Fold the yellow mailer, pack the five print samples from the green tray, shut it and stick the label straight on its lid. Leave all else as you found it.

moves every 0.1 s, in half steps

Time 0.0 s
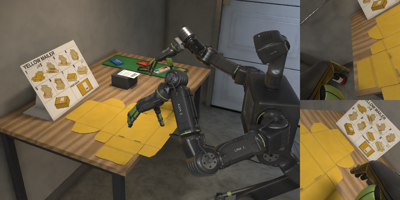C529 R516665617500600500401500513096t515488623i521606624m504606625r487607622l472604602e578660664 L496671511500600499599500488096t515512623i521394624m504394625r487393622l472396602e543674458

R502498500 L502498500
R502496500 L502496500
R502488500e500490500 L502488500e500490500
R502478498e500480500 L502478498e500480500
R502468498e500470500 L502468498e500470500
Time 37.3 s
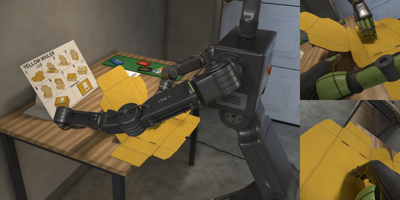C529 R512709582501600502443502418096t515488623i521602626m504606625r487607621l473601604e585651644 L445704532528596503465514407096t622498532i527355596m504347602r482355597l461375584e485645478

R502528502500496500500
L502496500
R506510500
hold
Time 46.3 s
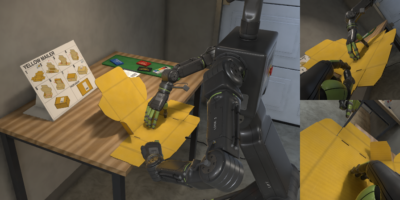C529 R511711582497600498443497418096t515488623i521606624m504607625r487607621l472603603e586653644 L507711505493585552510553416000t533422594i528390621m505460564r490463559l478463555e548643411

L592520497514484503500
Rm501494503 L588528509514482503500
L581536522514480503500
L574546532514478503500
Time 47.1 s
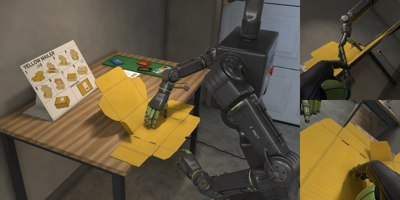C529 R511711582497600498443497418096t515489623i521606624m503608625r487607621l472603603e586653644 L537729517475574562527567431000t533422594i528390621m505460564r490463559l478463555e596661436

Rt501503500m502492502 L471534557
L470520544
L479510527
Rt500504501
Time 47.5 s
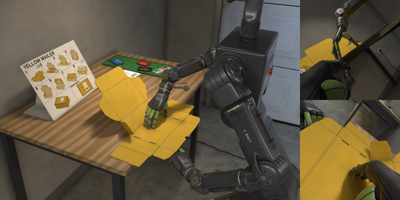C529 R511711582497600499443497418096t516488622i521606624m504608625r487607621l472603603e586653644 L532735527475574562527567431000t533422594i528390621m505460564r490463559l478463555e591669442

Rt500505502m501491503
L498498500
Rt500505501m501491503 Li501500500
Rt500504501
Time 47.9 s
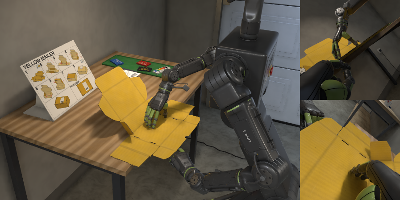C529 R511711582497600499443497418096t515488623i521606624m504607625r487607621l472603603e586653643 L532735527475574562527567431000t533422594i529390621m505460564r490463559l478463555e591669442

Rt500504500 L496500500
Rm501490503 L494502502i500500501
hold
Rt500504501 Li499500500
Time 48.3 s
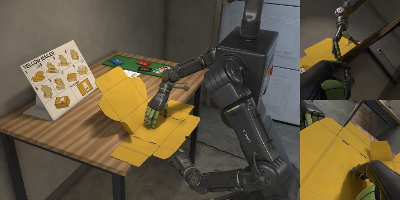C529 R511711582497600499443497418096t515489622i521606624m504608625r487607621l472603603e586653644 L531735527475574562527567431000t533422594i529390622m505460564r490463559l478463555e590669442

hold
hold
Rm501489503
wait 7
Rm501488503
hold
hold
hold
L502476498500496498500
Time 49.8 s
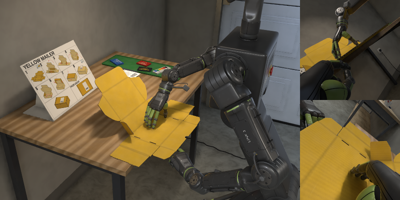C529 R511711582497600499443497418096t515488622i521606624m504607625r487607621l472603603e586653643 L531735527475574562527567431000t533422594i528390621m505460564r490463559l478463555e590669442

L508450498500492498500
L504436500498490500500e525464477
L494432506496490498500e512468471
Rt501504501 L483432513494492496500e484476459
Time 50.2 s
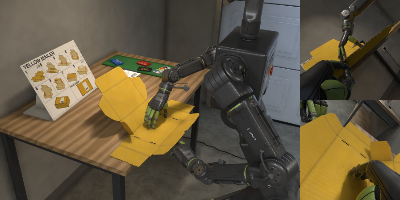C529 R511711582497600499443497418096t515489622i521606624m504607625r487607621l472603603e586653643 L532723527472576559532565431000t533422594i528393623m505460564r490463559l478463555e595662437

L473434519492496494500i501496498e445484443
Rm501487503 L465444522488502493500e386492428
L459454524486508493500e324494425
L459464526486512491500i500491497e291484443
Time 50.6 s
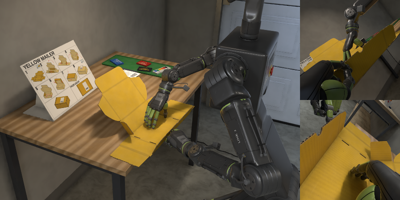C529 R511711582497600499443497418096t515489622i521606624m504607625r487607621l472603603e586653643 L526711531476582552534557425000t533422594i529398623m505460564r490463559l478463555e570660422

Rm501488504 L457474522486514491500i499489497e291472473
L455484518482516493500i499488496e318462498
L455494518482514493500i498489496e351464516
Rm501489503 L455500520482510493500i498491496e380468528
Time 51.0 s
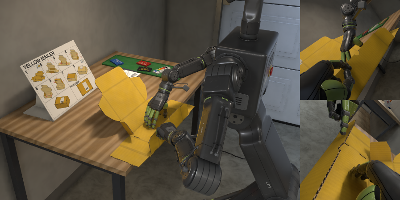C529 R511711582497600498443497418096t516489623i521606624m504605626r487607621l472603603e586653644 L517707534485589543528546416000t533422594i530390621m505460564r490463559l478463555e530653421

L461504518484508495500i498493497e410474529
L469504514488508497500e431476526
Rm501490502 L475508513490508495500i498496499e428470530
L490508501496506498500e449470517
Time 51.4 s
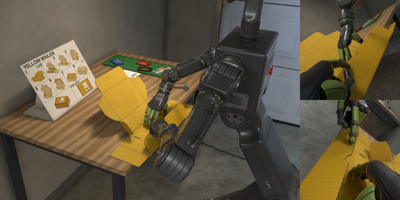C529 R511711582497600498443497418096t516489623i521606624m504606626r487607621l472603603e586653644 L511708536491593536524537410000t533422594i529384619m505460564r490463559l478463555e513647427

L523502481506500502500i498499500e503482486
L556502465514500503500e548496464
Rt499504501 L564518459514504505500i498503502
L556532457510510505500i499504502
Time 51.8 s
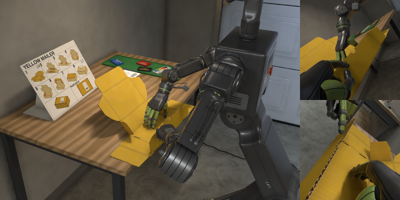C529 R511711582497600499443497418096t516489623i521606624m504606625r487607621l472603603e586653643 L520709530489590543522544413000t533422594i528383619m505460564r490463559l478463555e519644421

Rm500491503 L526532453504512506500i499505502
L495526450499514510500i501504501e509468480
L479522449497516512500i501503501e483458489
Rt500503501 L463518446497518514500i501503501
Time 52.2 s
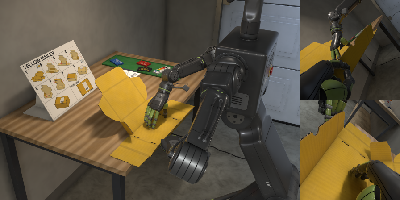C529 R511711582497600498443497418096t515490623i521606624m504606625r487607621l472603603e586653643 L522715519488588546509547412000t533422594i528388621m505460564r490463559l478463555e522639417

L447516443497518516500
Rm501491502 L442514451499510514500
L444512465503502510500
Rm501492502 L443506483504500508500
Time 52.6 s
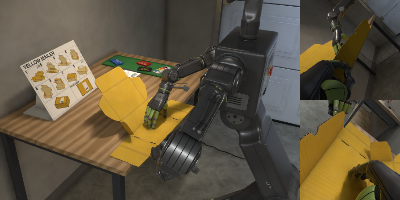C529 R511711582497600499443497418096t515489623i521606624m504605625r487607621l472603603e586653644 L510718508482586547497548412000t533422594i528390622m505460564r490463559l478463555e518631416

L440500497502502506500
L443488513500508504500
Rm501493503 L446476529498514502500
L454472544494520500500
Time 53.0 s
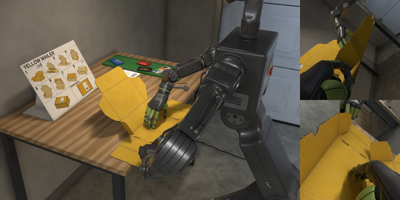C529 R511711582497600499443497418096t515490623i521606624m504606625r487607621l472603603e586653643 L498716510482585549489548413000t533422594i529392622m505460564r490463559l478463555e514630418

L463474552490526495500i499498499
L473478557490528491500
L481482557489530489500
Rt499502500m501493503 L491486556487530487500i500497499
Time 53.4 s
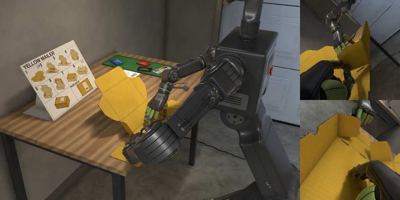C529 R511711582497600499443497418096t516490623i521606624m504606625r487607621l472603603e586653644 L492712521497589545473542414000t533422594i529391622m505460564r490463559l478463555e503630427

L497490554485528483500e445502561
L509496549483524477500
L520502541483518473500
L515502523491510483500
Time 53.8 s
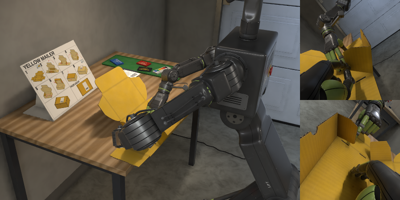C529 R511711582497600499443497418096t516490623i521606624m504606625r487607621l472603603e586653644 L495711531519593533463537415000t533422594i529390621m505460564r490463559l478463555e492631441

Rt499503501 L500498502500500500500
R512528505m500493503 L489496481507490514500
L484496467513484521500
L490500455515478521500
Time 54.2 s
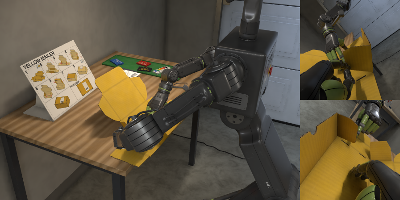C529 R511711582497600499443497418096t516490623i521606624m504606625r487607621l472603603e586653644 L493711528511592537465539415000t533422594i529389621m505460564r490463559l478463555e495630436

Rt498502500 L499506450513472517500
L505508450511472515500i500501500
L504508456509474513500
L501506472506484508500
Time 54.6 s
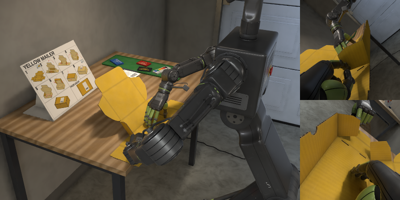C529 R511711582497600499443497418096t515490623i521606624m504607625r487607621l472603603e586653644 L493712518492589546478543412000t533422594i529390621m505460564r490463559l478463555e507631423

L499504490502494502500
hold
Rt499502501 L500500504500500500500
Rt499502500m500493502
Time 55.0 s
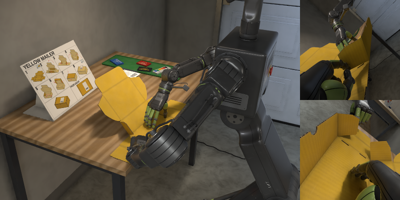C529 R511711582497600498443497418096t515490623i521606624m504606626r487607621l472603603e586653644 L492713516489588546480544412000t533422594i529390621m505460564r490463559l478463555e509631422

hold
hold
Rt499503501
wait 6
Rt499502500
Rm501493502
hold
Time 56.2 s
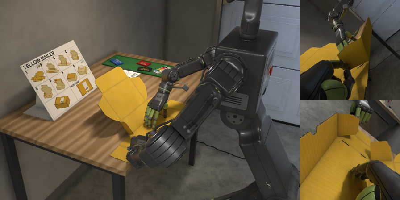C529 R511711582498600499443498418096t515490623i521606624m504607625r487607621l472603603e586653644 L493713516489588546480544412000t533422594i529390621m505460564r490463559l478463555e509631422

Rt499503501
Rm501493503
hold
R512528505
Rt499502500
hold
hold
Rt499503501
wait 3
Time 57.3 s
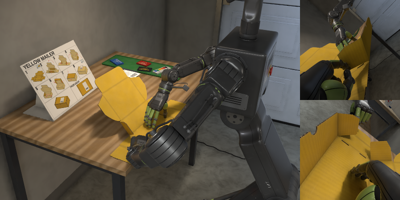C529 R511711582497600499443498418096t515490623i521606624m504607625r487607621l472603603e586653644 L493713516489588546480544412000t533422594i529390621m505460564r490463559l478463555e509631422

Rt499502500
hold
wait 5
L497498474502496492500
L497498446505492482500
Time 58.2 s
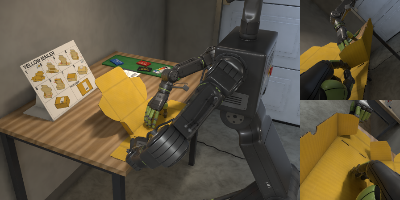C529 R511711582497600499443497418096t515490623i521606624m504607625r487607621l472603603e586653644 L492712512492588547484546413000t533422594i529390621m505460564r490463559l478463555e509630421

Rm500492503 L498502426511488477500
L502510422517486477500
L508522432525486485500
L515534451530484494500
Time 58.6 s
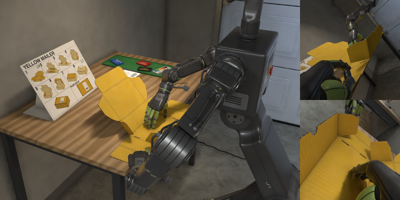C529 R511711582497600499443497418096t515490623i521606624m504606625r487607621l472603603e586653644 L494715497499580560499560420000t533422594i529390621m505460564r490463559l478463555e513628418

L516542463530482498500
L516546469530484500500
L509558476524488501500e506576530
L497568486518490503500
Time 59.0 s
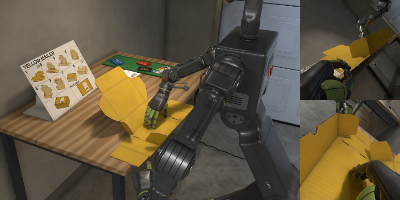C529 R511711582497600499443497418096t515490623i521606624m504606625r487607621l472603603e586653644 L496726491491566575507575435000t533422594i529390621m505460564r490463559l478463555e516642422

L474556503
L457532520
Rm501493502 L452492530498502500500
L462458530496504498500
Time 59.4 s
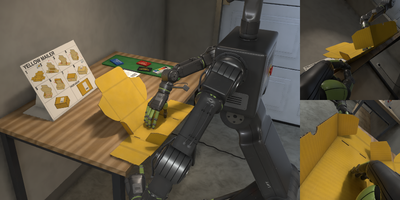C529 R511711582497600499443497418096t515490623i521606624m504606625r487607621l472603603e586653644 L488730495491564576507577436000t533422594i529390621m505460564r490463559l478463555e515651429

Rt500502500 L479434525492504500500
L493424524492506500500
Rm501493503 L499422528490510499500
Rt500502501 L500424536488514499500
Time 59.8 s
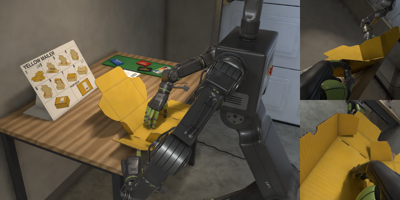C529 R511711582497600499443497418096t515490622i521606624m504606625r487607621l472603603e586653644 L486714500495570572504572430000t533422594i529391621m505460564r490463559l478463555e512637422

L500428544484518499500i500499500
L499434552482520499500
L499442558480524501500
L501452562478528501500
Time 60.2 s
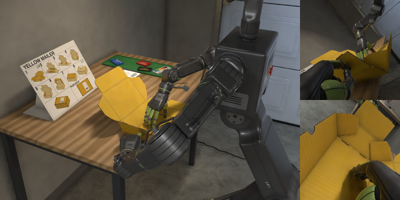C529 R511711582497600499443497418096t515490623i521606624m504606625r487607621l472603603e586653644 L486701511506579561491561421000t533422594i528392622m505460564r490463559l478463555e510627420

L501462564478528503500i501498499
Rt500503500 L502472568478526505500i501497499
R512528505t500502500m501494502 L504482574478526505500
Rt500503501 L504488570478524505500
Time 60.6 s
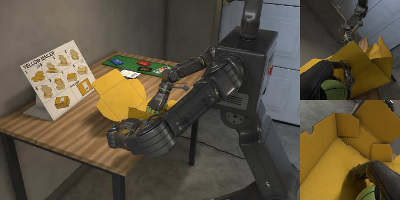C529 R511711582497600499443497418096t515490622i521606624m504606625r487607621l472603603e586653644 L487696526514589544472547416000t533422594i529390621m505460564r490463559l478463555e502628427

Rt500502501 L494488530482512505500
L483486483488500503500
L471484446490496503500i499498499
L462482428488496503500
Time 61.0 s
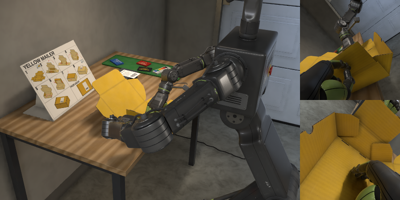C529 R511711582497600499443498418096t516490623i521606624m504606625r487607621l472603603e586653643 L482694520512593535470537412000t533422594i529390621m505460564r490463559l478463555e500624428

Rt499502500 L456484422486498505500
L454490425486500505500i500499500
L461494438488500503500i500501500
L472494454492500502500i500502501
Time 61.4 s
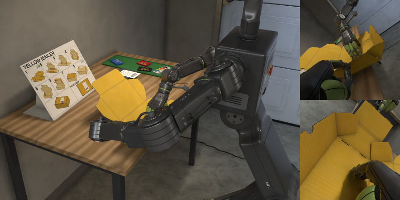C529 R511711582497600499443498418096t516490623i521606624m504606625r487607621l472603603e586653643 L473691504509596526469528409000t533422594i529389621m505460564r490463559l478463555e504619424

Rt499503501m500494503 L485498477
L496500494
hold
hold
Rt500502500
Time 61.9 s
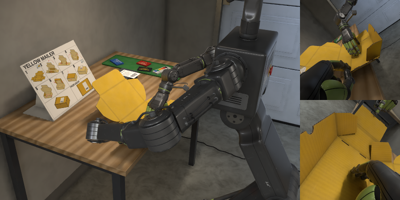C529 R511711582497600499443497418096t515490623i521606624m504606625r487607621l472603603e586653644 L472691502509596525469527409000t533422594i529390622m505460564r490463559l478463555e504619423

hold
L502498504
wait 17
Rm501494502
hold
hold
hold
hold
hold
hold
hold
Rm501494503
hold
hold
hold
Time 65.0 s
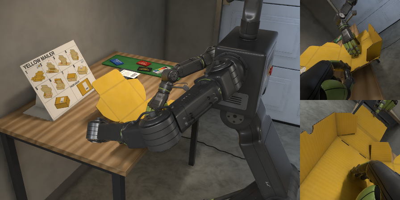C529 R511711582497600499443497418096t516490623i521606624m504606625r487607621l472603603e586653644 L472691502509596525469527409000t533422594i529390622m505460564r490463559l478463555e504619423

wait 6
Rm500494503
hold
R512524505m500494502 L500496502498502502500
R515504511 L494490506496504502500
R525486523506500492500 L487480509494506504500
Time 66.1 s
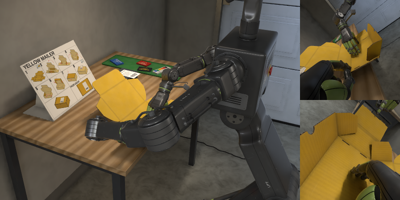C529 R513711583499600500443499418096t515492623i521606624m504605626r487607621l472603603e587652644 L471690503508597523467525409000t533422594i529390622m505460564r490463559l478463555e504619423

R538476544500504498500t500499501 L483468511490510505500
R551472561492508504500t500497500m500500499 L483460515486512505500
R561480567488510507500t500496500m500504499 L487456519486512507500
R563488567487510509500m500505498 L493456526486512507500
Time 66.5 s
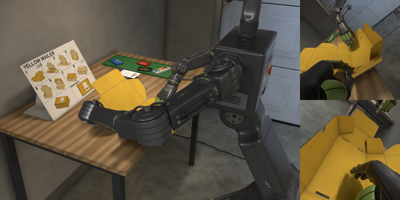C529 R523706596495600493438492422096t515488623i521606624m504604626r487607621l472603603e602646651 L467682506505599513458514410000t533422594i529390622m505460564r490463559l478463555e500618427

R561492567485510509500 L506464534490508503500e475488525
R559494567485510509500 L518472541494504502500
R563494565487510511500m500501500 L526476541
R567496562489512511500 L530478542498500502500
